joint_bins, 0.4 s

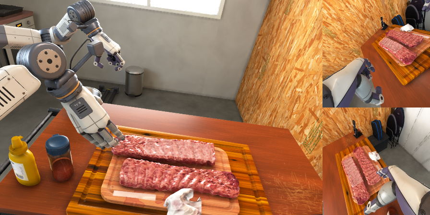R joints 82 20 -64 87 -121 88 -56, 652 9 1228, 15 69 -71, 63 -62 -47, 96, tips 15 -12 123, 21 106 124, 4 106 125, -13 107 122, -28 104 102. L joints 56 58 -29 109 62 -91 27, 560 330 1219, 1 0 -100, -99 11 -1, 29, tips 16 -16 107, 16 -77 108, 6 -44 75, -10 -40 66, -21 -39 59. Torso joints 827. Camera 789 -447 1590, -1 84 -55, 99 8 11

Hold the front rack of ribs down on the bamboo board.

110 113 146 119 118 127 208 255 128 128 128 128 128 128 128 128 128 128 128 128 128 128 128 134 110 117 108 116 136 116 78 128 128 128 128 128 128 128 128 128 128 128 128 128 128 128 128
